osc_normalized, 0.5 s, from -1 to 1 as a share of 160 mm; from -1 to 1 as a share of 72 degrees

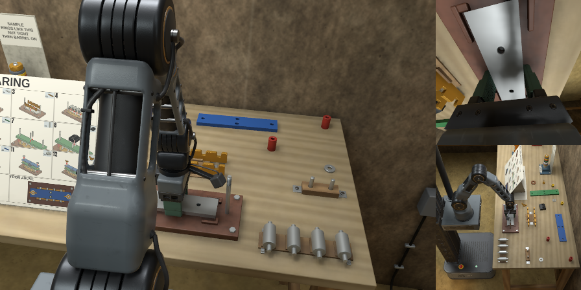R 425 5 885, 1 -1 -100, -100 0 -1, 53. Base. Camera -189 -148 1522, 80 8 -60, 13 -99 3

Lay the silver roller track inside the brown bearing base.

[-0.004, -0.007, -0.008, 0.000, 0.000, 0.000, 0.09, 0.000, 0.000, 0.000]
